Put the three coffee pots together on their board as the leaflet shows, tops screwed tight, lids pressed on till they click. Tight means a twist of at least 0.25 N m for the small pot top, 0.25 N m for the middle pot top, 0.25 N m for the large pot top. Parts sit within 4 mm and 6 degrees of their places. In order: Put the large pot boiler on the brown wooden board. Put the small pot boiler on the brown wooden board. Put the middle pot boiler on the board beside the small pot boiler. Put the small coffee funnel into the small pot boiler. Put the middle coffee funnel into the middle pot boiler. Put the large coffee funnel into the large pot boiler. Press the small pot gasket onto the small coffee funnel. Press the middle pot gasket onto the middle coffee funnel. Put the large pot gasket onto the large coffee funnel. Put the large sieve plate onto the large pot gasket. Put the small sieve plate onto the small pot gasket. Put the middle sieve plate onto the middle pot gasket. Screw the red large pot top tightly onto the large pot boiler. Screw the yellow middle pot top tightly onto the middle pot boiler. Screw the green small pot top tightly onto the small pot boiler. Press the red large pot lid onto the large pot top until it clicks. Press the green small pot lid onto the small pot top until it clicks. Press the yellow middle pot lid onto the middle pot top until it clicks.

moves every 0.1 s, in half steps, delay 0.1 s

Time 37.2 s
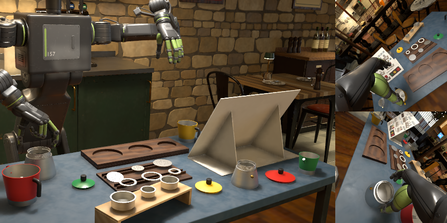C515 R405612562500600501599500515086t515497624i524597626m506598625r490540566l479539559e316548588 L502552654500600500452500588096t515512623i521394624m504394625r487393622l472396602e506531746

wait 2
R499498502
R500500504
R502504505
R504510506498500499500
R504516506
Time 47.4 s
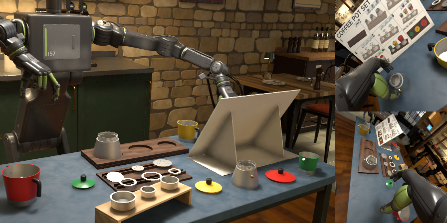C515 R403577573500600500600500497086t515496624i524597626m506597626r490540566l479539560e307535591 L572618689500600500452500588063t515492624i524415625m506414625r490460566l479461560e503550753

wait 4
L496496499
hold
hold
hold
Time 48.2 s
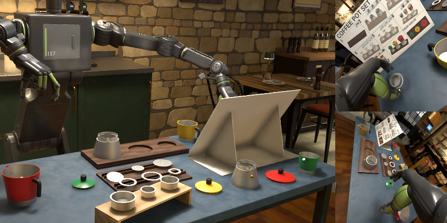C515 R404577573499600500600501497086t515496624i524597626m506597626r490540566l479539560e307535591 L572618688500600500452500588063t515492624i524415625m506414625r490460566l479461560e503550753

L500500500
L503504497
L506510496
L506516496
L503518499
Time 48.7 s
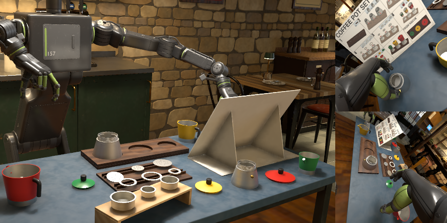C515 R404577573499600500600501497086t515496624i524597626m506597626r490540566l479539560e307535591 L573619688500600500452500588063t515492624i524415625m506414625r490460566l479461560e503551751

L500518500
L497514501
L497508501t500494500i500506500m500506500
L497502501500502500500t500488500i500512500m500512500
